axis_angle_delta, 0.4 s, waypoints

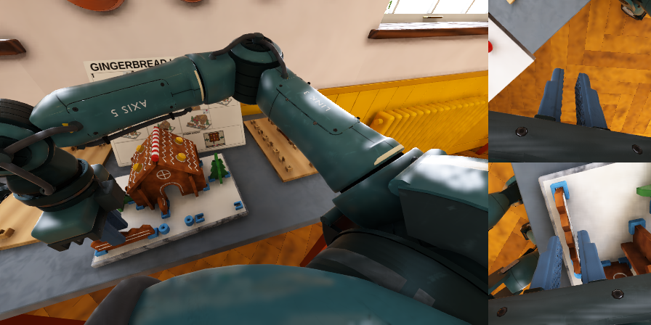R 338 82 64, 0 0 -100, 98 -20 -1, 19. L 348 390 291, 0 1 -100, -94 -35 0, 15. Base. Head -32 43. Camera 100 -44 364, 62 -39 -68, -53 -85 0

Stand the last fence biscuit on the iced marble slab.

right position: 0.4 -1.6 8.0; rotation: 0.04 -0.02 -1.00 2.9
base: 0.0 0.0 0.0
